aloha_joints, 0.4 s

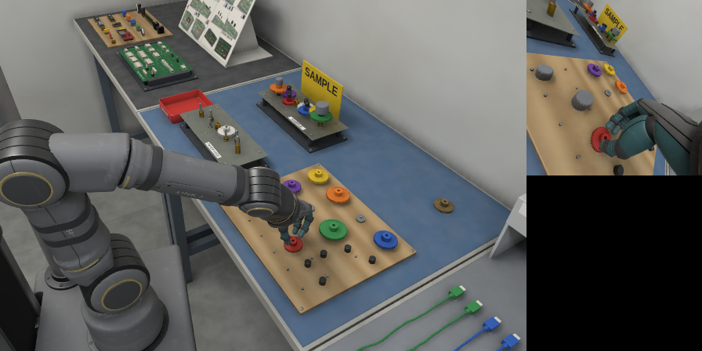R joints -19 -18 -21 135 24 33 -50, 393 44 32, 0 0 -100, 86 50 0, 18, tips 13 24 105, 20 55 106, 6 55 105. Torso joints 363. Base. Camera 179 -505 669, 20 74 -64, 97 -25 1
[-0.329, -0.309, -0.363, 2.348, 0.425, 0.570, -0.877, 0.22, 0.013, 0.024, 0.105, 0.020, 0.055, 0.106, 0.006, 0.055, 0.105, 0.363, 0.000, 0.000, 0.000]

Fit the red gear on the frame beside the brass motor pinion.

[-0.351, -0.287, -0.389, 2.376, 0.466, 0.524, -0.928, 0.00, 0.013, 0.031, 0.105, 0.020, 0.045, 0.106, 0.006, 0.047, 0.105, 0.363, 0.000, 0.000, 0.000]
